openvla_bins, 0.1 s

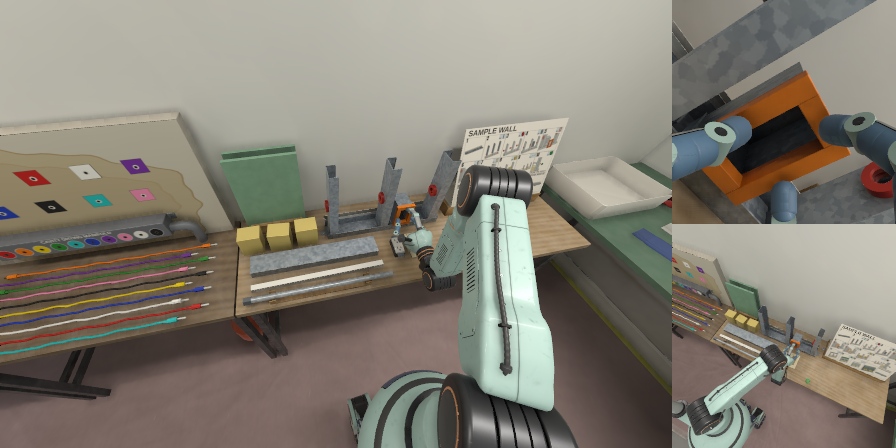R 263 -24 882, -20 -75 63, 85 -45 -27, 49, tips 0 -32 147, 29 17 147, -29 16 146. Base. Head -12 50. Camera 759, 0 -64 -77

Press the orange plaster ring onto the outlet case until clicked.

128 128 128 128 128 128 80 128 128 128 128 128 128 128 128 128 128 128 128 128 128
